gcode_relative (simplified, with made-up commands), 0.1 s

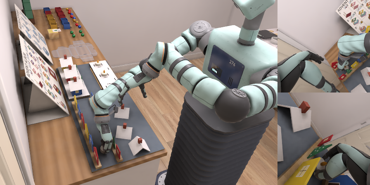R 601 -24 25, 17 0 -99, 0 100 0, 19, tips 13 17 105, 13 60 105, 5 36 61. L 497 -3 283, 0 0 -100, -100 0 0, 81, tips 13 10 103, 18 -89 104, 3 -90 105. Base. Camera 813 634 849, -37 -70 -60, -91 41 8

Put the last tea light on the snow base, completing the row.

T1 G91 G1 X-0.1 Y-0.1 Z2.9 A0.0 B0.0 C0.0 S3.0
T1 M100 (thumb) 0.1 1.7 -0.2
T1 M100 (index) -0.7 -1.6 -0.2
T1 M100 (middle) 0.0 0.1 -1.1
